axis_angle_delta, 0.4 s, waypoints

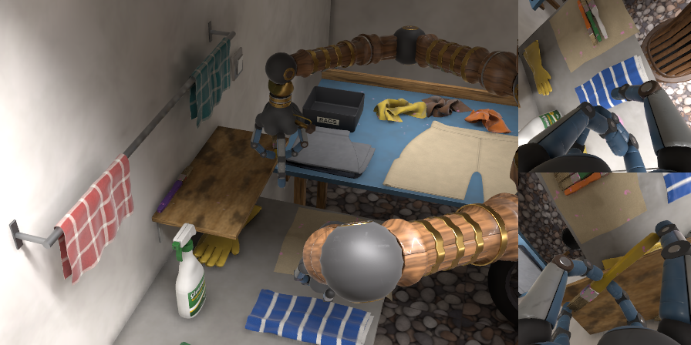R 718 -235 1159, 1 0 -100, 94 35 1, 17, tips 0 -18 163, 121 0 175, 0 19 163, -117 0 176. L 487 140 1099, 14 -45 -88, -95 -30 0, 38, tips 0 30 175, -27 0 110, 0 -27 179, 12 0 139. Base. Camera 279 1205 2206, 27 -76 -59, -95 -32 -1

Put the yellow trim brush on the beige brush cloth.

right position: -14.0 3.6 -4.8; rotation: 0.03 0.02 -1.00 20.5; gripper: 0.3; thumb: 0.0 0.4 -0.3; index: -0.5 0.0 0.2; middle: 0.0 -0.6 -0.4; ring: 0.1 0.0 0.1
left position: 0.0 0.0 0.0; gripper: 3.8; thumb: 0.0 0.0 0.0; index: 0.1 0.0 0.4; middle: 0.0 0.0 0.0; ring: 0.5 0.0 -1.1
base: 0.0 0.0 0.0
